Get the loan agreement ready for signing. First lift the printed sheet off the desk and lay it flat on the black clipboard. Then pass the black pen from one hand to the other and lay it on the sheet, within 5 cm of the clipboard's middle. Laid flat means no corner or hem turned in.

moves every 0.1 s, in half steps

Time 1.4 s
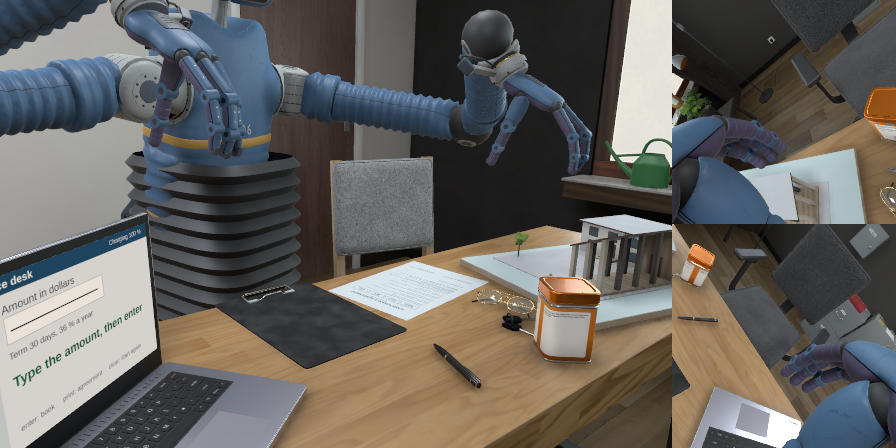C514 R455515410500600500582500443116t515473639i523611642m506611642r489611637e323510421 L583528475500600500418500557116t515527639i523389642m506389642r490388637e588518603

R499496504 L499496502
Rt500503501i500496500m500496500r500496500 L496498505500506500500t500497501i500504500m500504500r500504500
Rt500506502i500493500m500493500r500493500 L490502508500514500500t500494502i500507500m500507500r500507500
R499496502t500509502i500491500m500490500r500490500 L482508512500528500500t500491502i500510500m500510500r500510500
Rt500510501i500490500m500490500r500490500 L471514517498546499500t500490501i500510500m500510500r500510500
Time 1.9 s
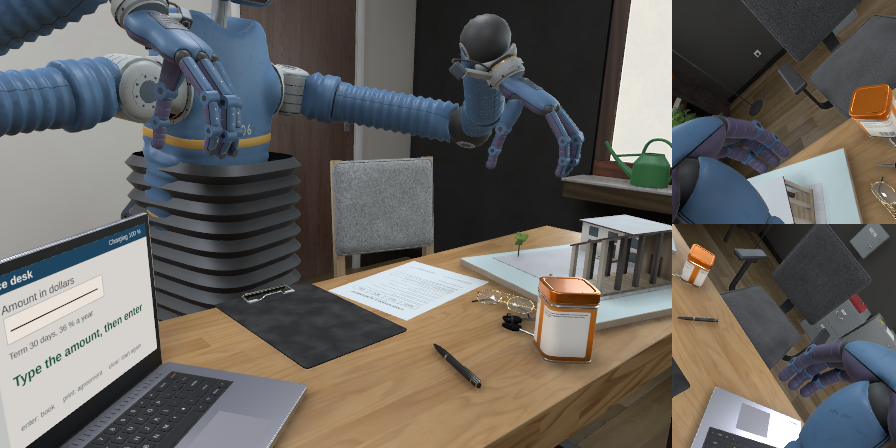C514 R456515410500600500582500443105t515481641i523602642m506602642r490602637e323510421 L580530476500600501428500569105t515518641i523399642m506398642r490398637e588519606

Rt500508503i500490500m500490500r500490500 L463518523500562500500t499492503i500510500m500510500r500510500
Rt500509501i500490500m500490500r500490500 L460522524499570502500t499492501i500510500m500510500r500510500e502526544
Rt500511500i500490500m500489500r500490500 L458524524499572502500t500490500i500510500m500511500r500510500e501526542
Rt500512499i500489500m500489500r500490500 L456526523499572502500t500495498i500510500m500511500r500511500e499528535
Rt500503499i500489500m500490500r500489500 L456526523499572502500t500496499i500510500m500511500r500511500
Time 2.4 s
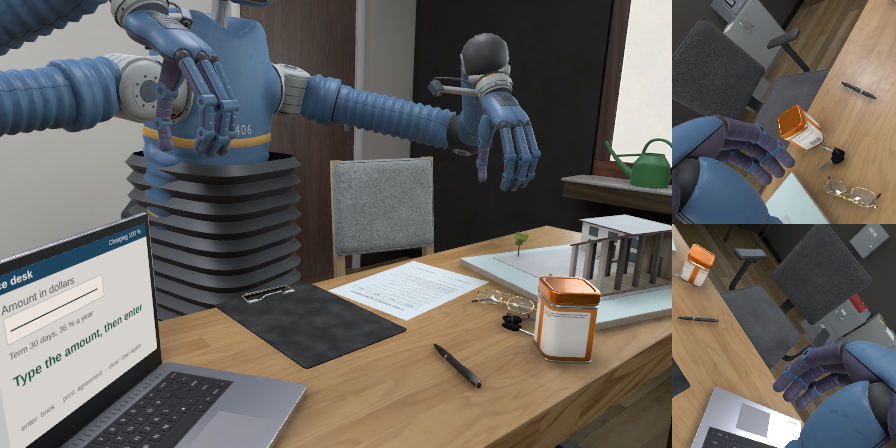C514 R455515410500600500582500443071t515497643i523584642m506584642r490585637e323510421 L569537482501600500484500599076t515506643i523416642m506416642r490415637e588526617

Rt500503500i500490500m500490500r500489500 L456526523499574502500t500495500i500511500m500510500r500510500
Rt500504498i500490500m500490500r500489500 L456528523499574502500t500492498i500511500m500510500r500510500
Rt500507499i500490500m500489500r500490500 L458528524499574502500t500492500i500505500m500505500r500505500
Rt500506501i500489500m500489500r500490500 L458530524499574502500t500493501i500505500m500505500r500505500
Rt500508501i500489500m500489500r500490500 L456530523499574502500t500492501
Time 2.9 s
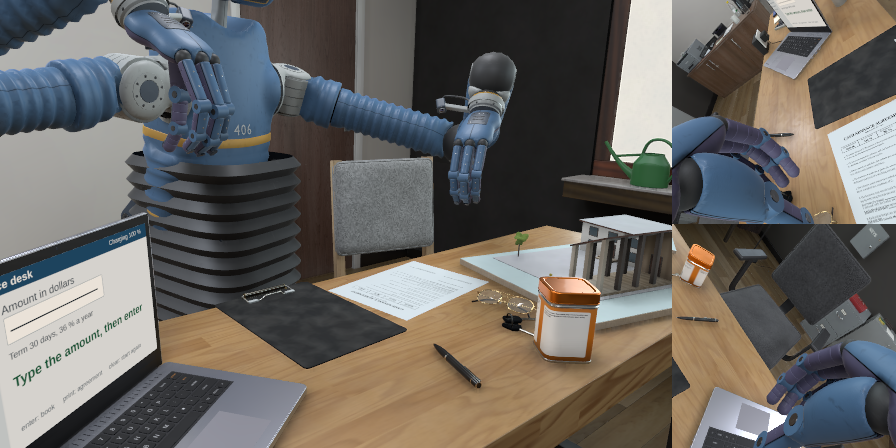C514 R456515410500600500582500443049t515503643i523567642m506567642r490567637e323510421 L558545487500600500550500587054t515497643i523428642m506428642r490427637e587533620

Rt500510501i500495500m500495500r500495500 L454532525501574502500t500490501
Rt500511501i500496500m500496500r500496500 L451534526501574502500t500497501i500503500m500502500r500501500
Rt500511501 L449540528501574502500t500489502i499507498m500504499e488526470
Rt500511500 L449540528501572502500t500498500i500499500m500499500e488524468
Rt500504500i500497499m500498499 L449540528501574504500t500496500i500500499m500500499e486524461
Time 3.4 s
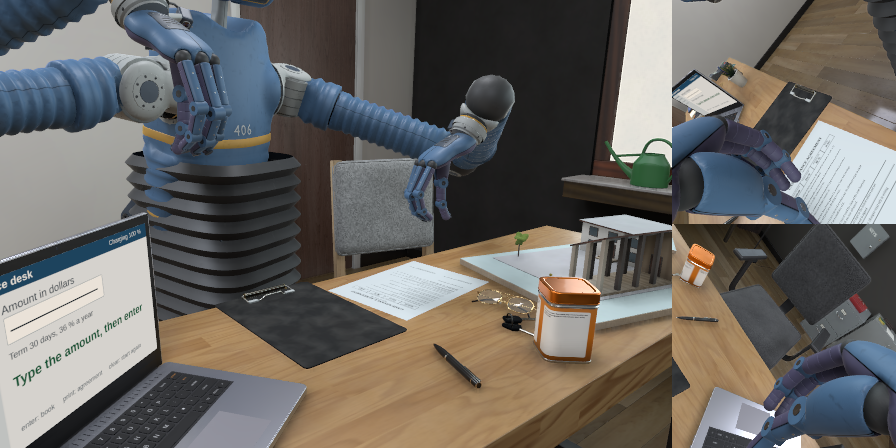C514 R456515410500600500582500443026t515520644i523561642m506561642r490562637e323510421 L545556494499600500593501537040t515487645i523432642m506431642r490429637e584540615

Rt500512500i499493497m500496498 L449542528501574504500t500502499i501496501m500498501
Rt500501500i500501500m500501500 L449544528501574502500
Rt499500500m500502501 L447544527501574502500i500498501
Rt500497500 L448544525501574502500e492492454
Rt500499500 L449544526501574502500e507452458
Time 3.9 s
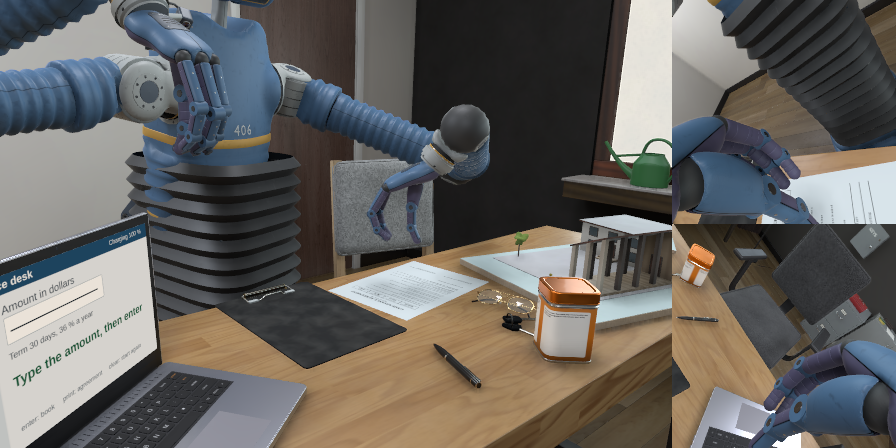C514 R456515409500600500582500443023t515522645i523561642m506561642r490562637e323510421 L531568500497600501595504470043t515488644i523430642m506429643r490429637e581544605

L451542526501570502500e515424459
L456542525501564502500e514418456
L466532520501550502500e509426459
L478518513500534500500e505440466
L489506509500518500500e502464478
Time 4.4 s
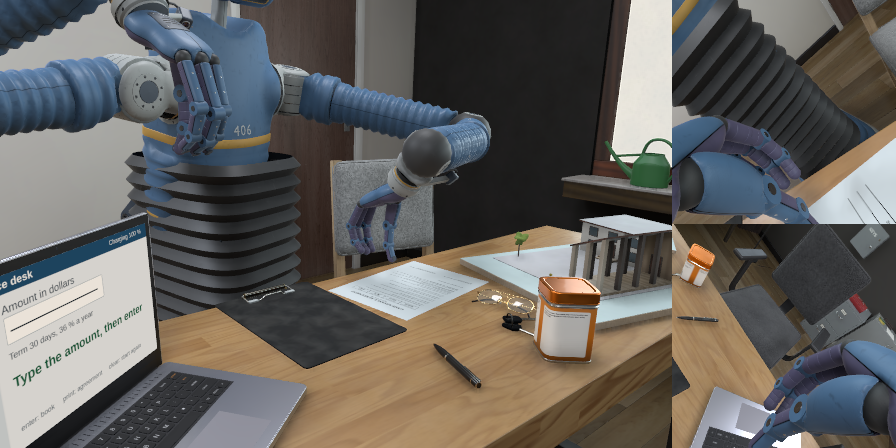C514 R456515409500600500582500443023t515522645i523561642m506561642r490562637e323510421 L522577505497600503571505430043t515488644i523430642m506429643r490429637e584524596

L496500505e499486487
hold
L499496502500500500500
hold
hold
R499494504
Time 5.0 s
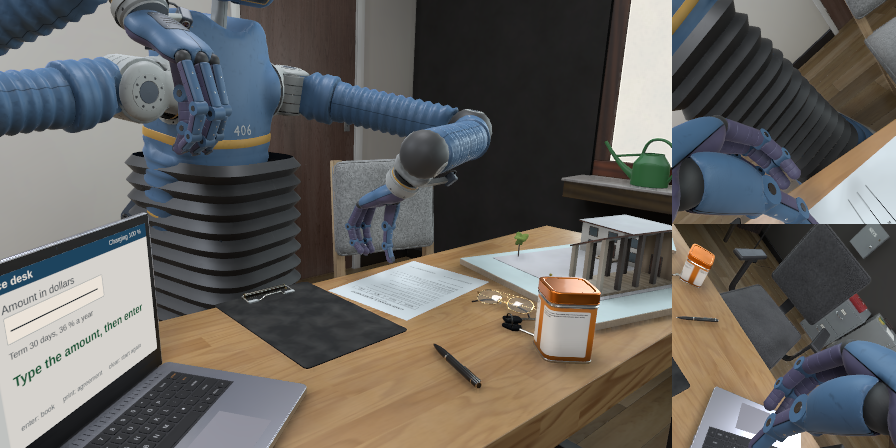C514 R455515410500600500582500443023t515522645i523561642m506561642r490562637e323510421 L522577505497600504570505429043t515488644i523430642m506429643r490429637e585522595

R498492506 L499494504
hold
hold
hold
L500508500
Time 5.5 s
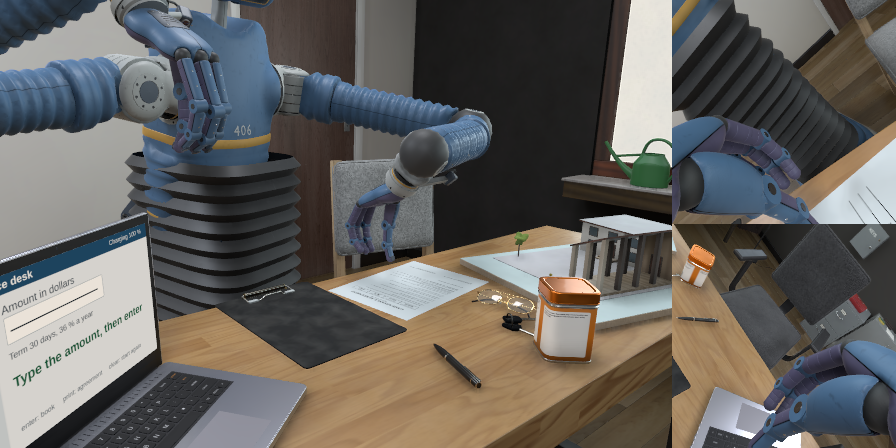C514 R455514410500600500582500443023t515522645i523561642m506561642r490562637e323510421 L522577505497600504571505429043t515488644i523430642m506429643r490429637e585522595

L498522499
L496534501
L498538501
L498534499
L498526499e494512492
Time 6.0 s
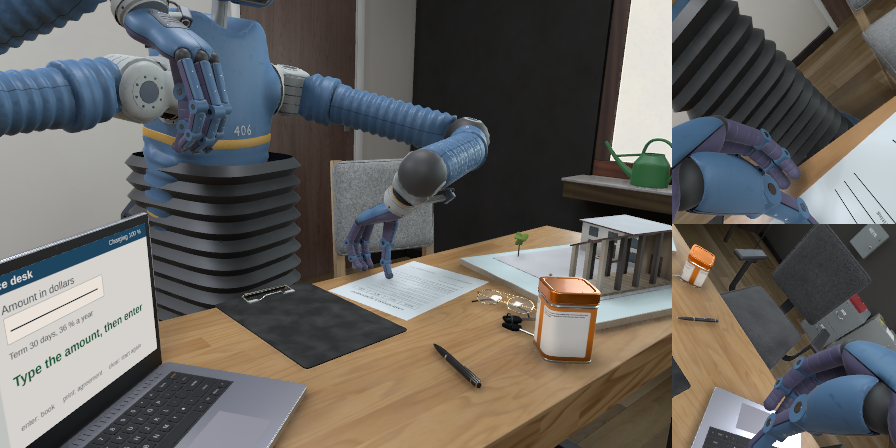C514 R455514410500600500582500443023t515522645i523561642m506561642r490562637e323510421 L521587504496600504571505429043t515488644i523430642m506429643r490429637e583528595

L498514501
hold
hold
hold
L495504511499502502500
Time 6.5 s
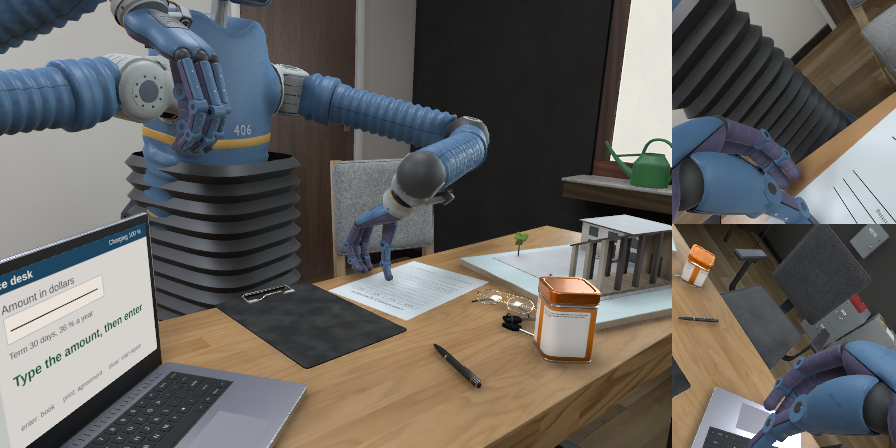C514 R455514410500600500582500443023t515522645i523561642m506561642r490562637e323509421 L521587504497600503571504429043t515488644i523430642m506429643r490429637e583527595

L488504522500506500500
L481504532500508500500
L480504536499508498500
L481506532491506494500t500496501
L482508528485506488500
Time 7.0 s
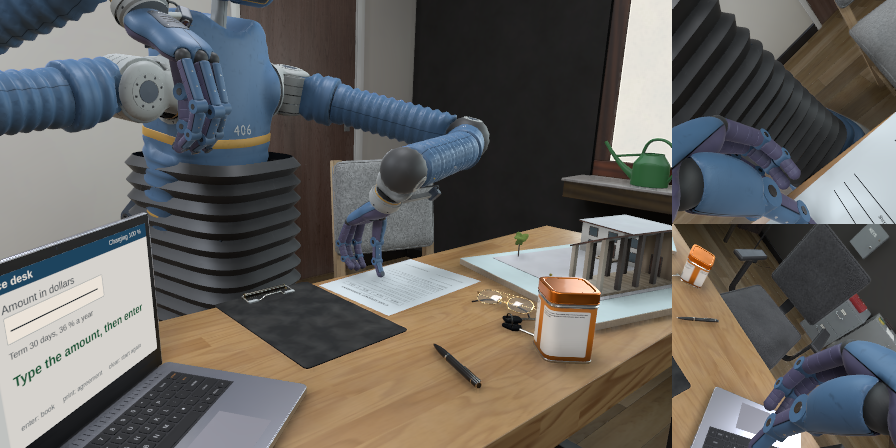C514 R455514410500600500582500443023t515522645i523561642m506561642r490562637e323510421 L517588511502600497566496425047t514491644i523430642m506429643r490429637e584527598

L482510528479506484500t501495501e507492521
L481512530478506482500
L482512528477504479500t502492501
L484512529475504479500t502492501
L484512527476506481500t502491501
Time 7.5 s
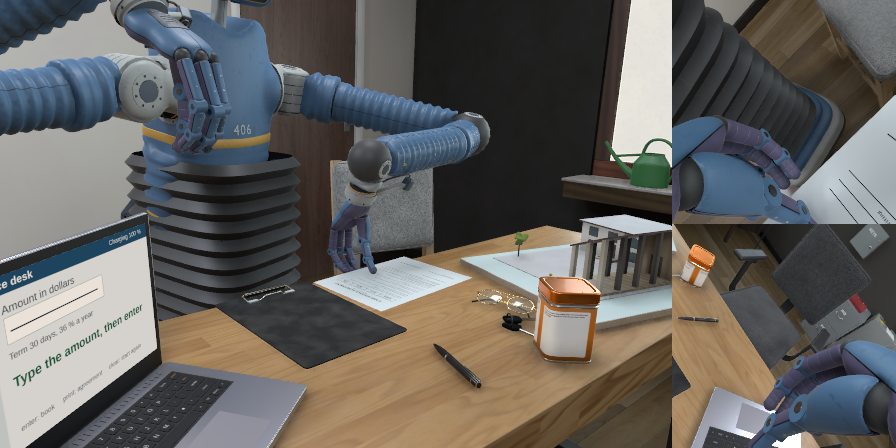C514 R455514410500600500582500443023t515522645i523561642m506561642r490562637e323509421 L514590516521594475559467426046t515490644i523430642m506429643r490429637e587525605

L485510525478506484500t501491501
L488508520484504489500
L492506514488502492500
L492502512483500487500t501492501
L492498512476500481500t501492501
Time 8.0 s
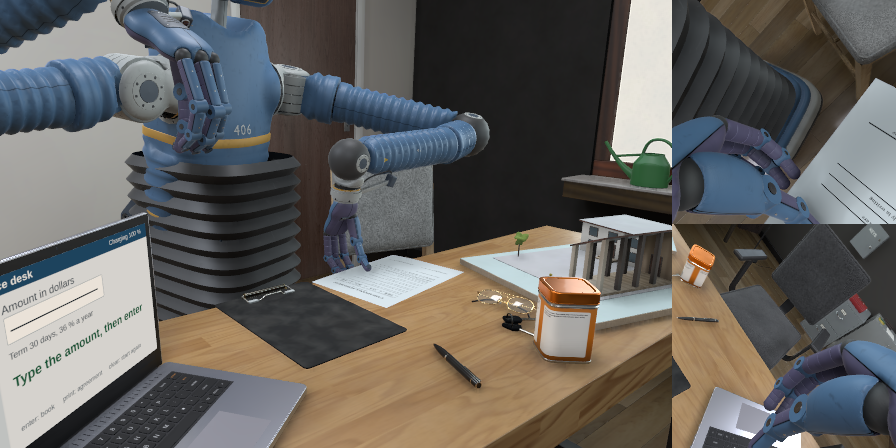C514 R455514410500600500582500443023t515522645i523561642m506561642r490562637e323509421 L512591519532585458552447432041t515486644i523430642m506429643r490429637e587525610

L499496502479500484500
L509494488488500492500t500497500
L518496478491500494500t499504500
L521494475491500494500t499506499
L515478481e503482490
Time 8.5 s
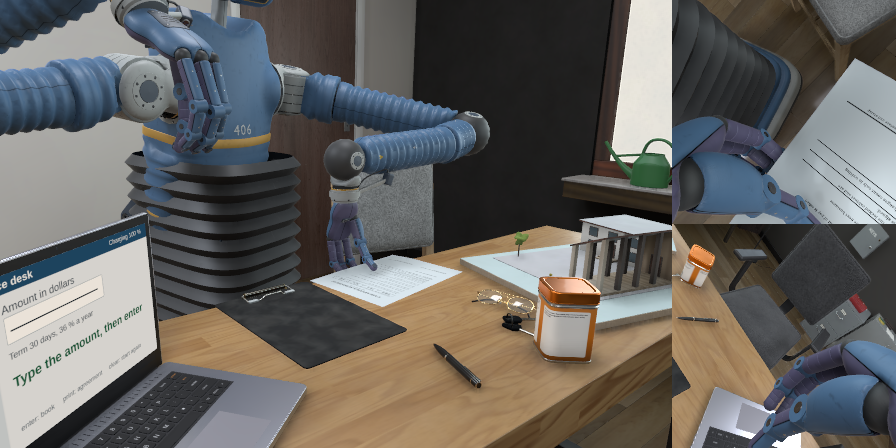C514 R455514410500600500582500443023t515522645i523561642m506561642r490562637e323509421 L516590514539577449547436439041t515486644i523430642m506429643r490429637e588525610

L508462494
L502462501t500501500
L499470502
L499482502
hold
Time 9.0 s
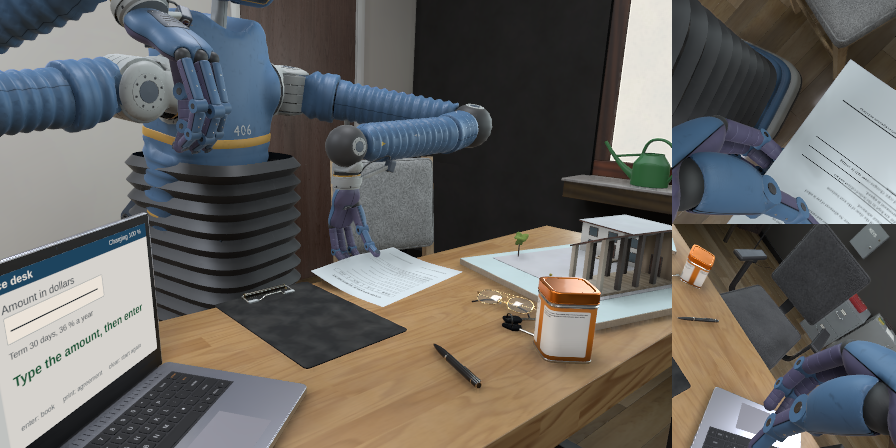C514 R455514410500600500582500443023t515522645i523561642m506561642r490562637e323510421 L516583513539577449547436439043t515487644i523430642m506429643r490429637e589520609

hold
hold
L496496507t500496500i500504500m500504500r500503500
L493494511t500495500i500505500m500506500r500505500
L494494509t500495500i500505500m500506500r500505500
Lt500495500i500505500m500505500r500505500
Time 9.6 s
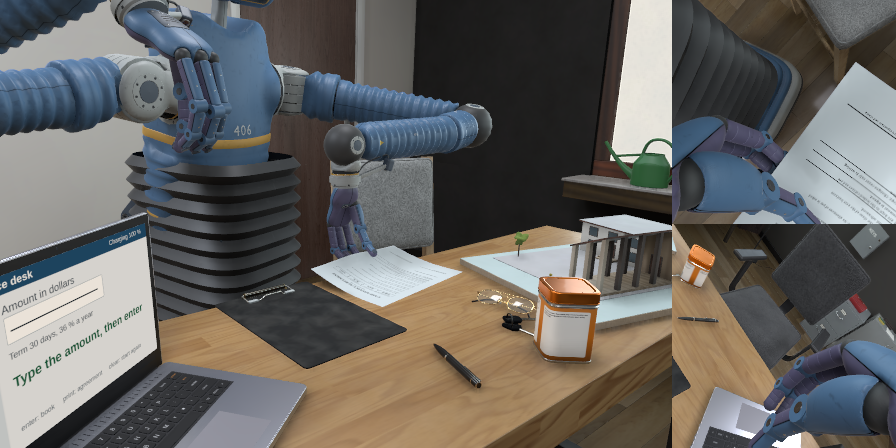C514 R455514410500600500582500443023t515522645i523561642m506561642r490562637e323510421 L515582514539577449547436439031t515482644i523435642m506436643r490434637e589519609

Li500502499m500501499r500506500
Lt500493501i500504499m500503499r500507500
Lt500496500i501503500m500503500r500503500
Lt499494499r499503501
Lt499495499i501503500m501503500r499503501
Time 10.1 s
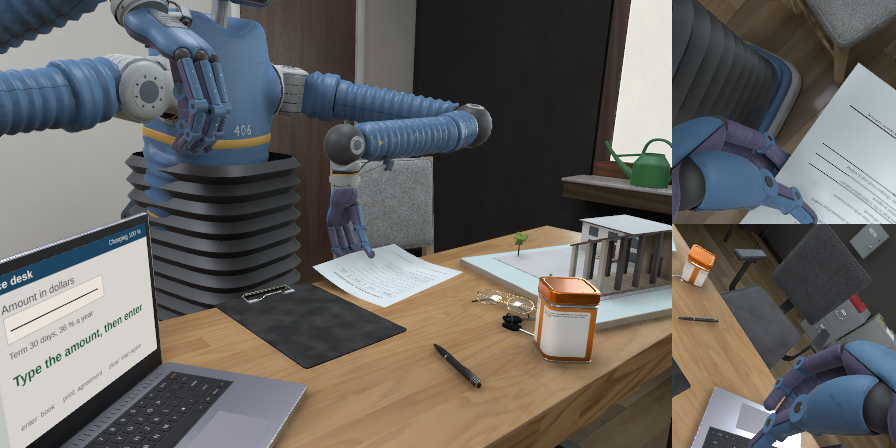C514 R455514410500600500582500443023t515522645i523561642m506561642r490562637e323510421 L515582514539577449547436439018t514473644i524440642m506440642r489441638e589519609

Lt500494499i501503500m501503500
Lt501494499i501503500r500503500
Li500503500m500503500r500503500
Lr500503500
Li499502500m499503500r501503499
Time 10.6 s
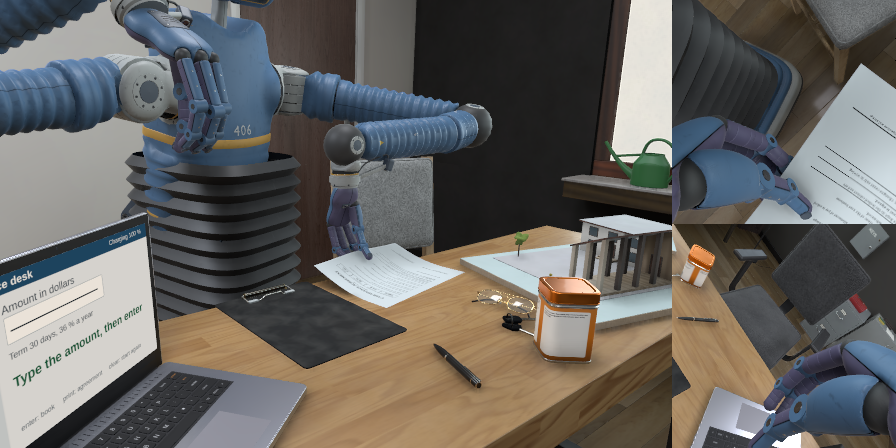C514 R455514410500600500582500443023t515522645i523561642m506561642r490562637e323510421 L515582514539577449547436439005t515464643i524445642m507445642r489447638e589519609

Li499502500m499503500r501504499
Li500502500
Li500503500m500503500
Lm500503500
Li499502500m500503500
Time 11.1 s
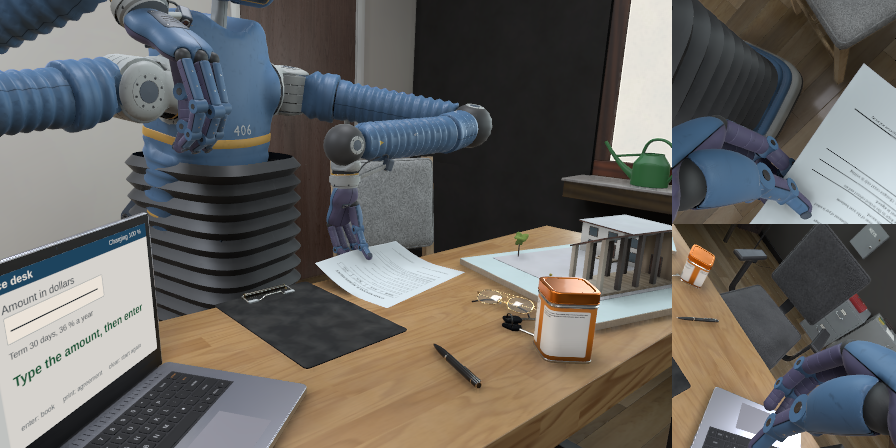C514 R455514410500600500582500443023t515522645i523561642m506561642r490562637e323510421 L515582514539577449547436439001t515464643i524448642m506449642r490450637e589519609

Li499502500
R506498502500498500500 L499496502i499502500
R518502503500496500500 L499494502i500502500
R539508502498490499500
R563516498498484501500 L501494502
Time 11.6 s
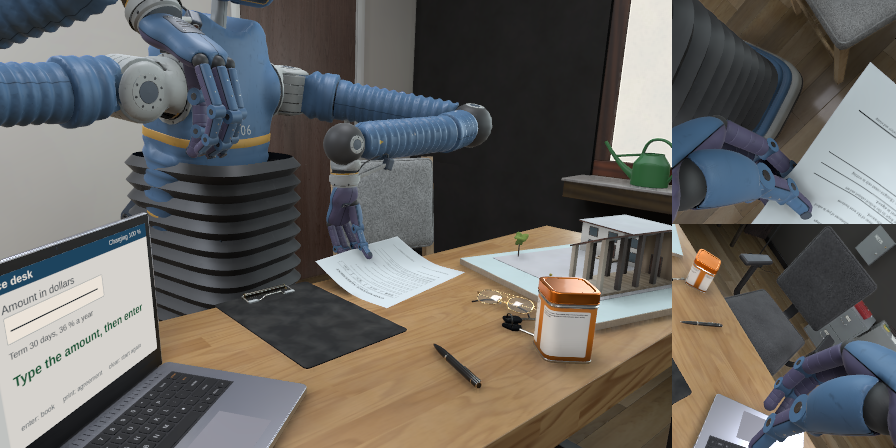C514 R461516410500600500585500447023t515522645i523561642m506561642r490562637e323502420 L515582514539577449547436439000t515465643i523450642m506450642r490450637e589519609

R580520497499480502500 L502488501
R588522497500478500500e555332490 L502480499498498499500
R592526498500478500500e573352489 L503470497
R601530496498474499500e597370485 L506448491500496500500
R609534495498472499500e617392482 L511424484500492500500
